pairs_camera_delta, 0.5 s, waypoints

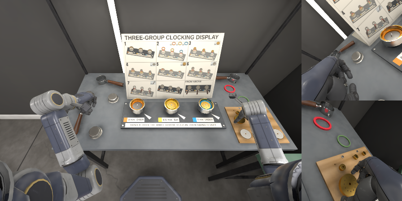R 507 101 720, 1 59 80, 87 -41 29, 39, tips 15 9 125, 15 84 126, 6 44 74, -10 41 66, -21 39 59. L -293 43 640, 0 60 80, -19 79 -58, 4, tips 18 -33 106, 18 -61 108, 7 -43 74, -10 -40 66, -21 -39 60. Base. Head 0 53. Camera 659, 0 -60 -80

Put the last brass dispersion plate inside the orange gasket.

R: position x=+0 y=+0 z=+0 grip=-11 thumb thumb_x=+0 thumb_y=+7 thumb_z=+0 index index_x=+0 index_y=-8 index_z=+0 middle middle_x=+0 middle_y=+0 middle_z=-1 ring ring_x=+0 ring_y=+0 ring_z=+0 little little_x=-1 little_y=+0 little_z=-1 | L: position x=+0 y=+0 z=+0 rotation rx=-0.1 ry=+0.0 rz=+0.0 grip=+1 thumb thumb_x=+0 thumb_y=+0 thumb_z=+0 index index_x=+0 index_y=+0 index_z=+0 middle middle_x=+0 middle_y=-1 middle_z=+0 ring ring_x=+0 ring_y=+0 ring_z=+0 little little_x=+0 little_y=+0 little_z=+0 | base forward=+0 left=+0 turn_left=+0.0
